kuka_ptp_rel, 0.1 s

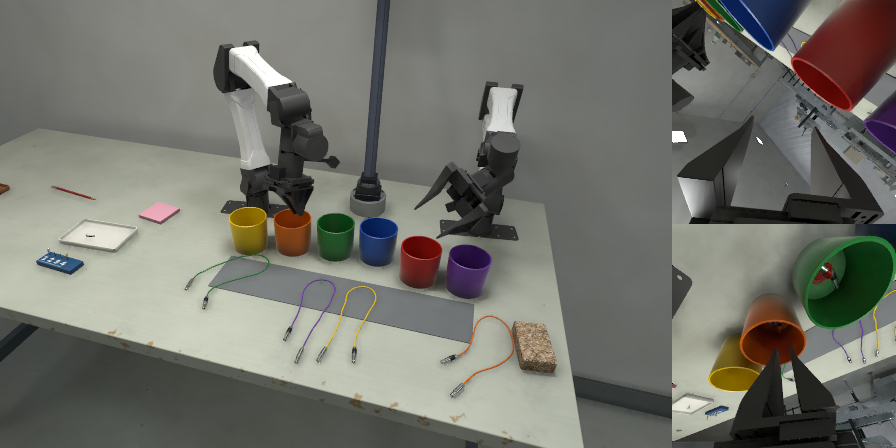R joints 44 -18 122 68 104 75, 213 -150 107, 27 -8 -96, 51 86 7, 15. L joints 7 -53 160 2 49 18, 273 149 150, 62 -74 -24, 58 65 -50, 75. Camera 1130 59 691, -83 -11 -55, -14 99 2

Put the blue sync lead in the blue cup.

R: PTP_REL {A1 -0.10, A2 -0.35, A3 2.46, A4 -1.72, A5 0.14, A6 -0.01}
